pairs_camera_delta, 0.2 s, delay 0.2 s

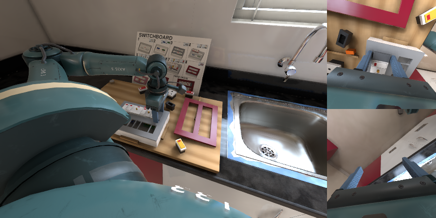R 635 287 -60, 0 73 69, -68 -50 53, 110. L -20 23 547, 0 73 69, -33 65 -68, 52. Base. Head 47 43. Camera 468, 0 -73 -69

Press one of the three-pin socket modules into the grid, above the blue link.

R: position x=+0 y=+0 z=+0 | L: position x=+0 y=-14 z=-11 rotation rx=+0.1 ry=+0.0 rz=+0.0 grip=-1 | head pan=-0.2 tilt=+0.0
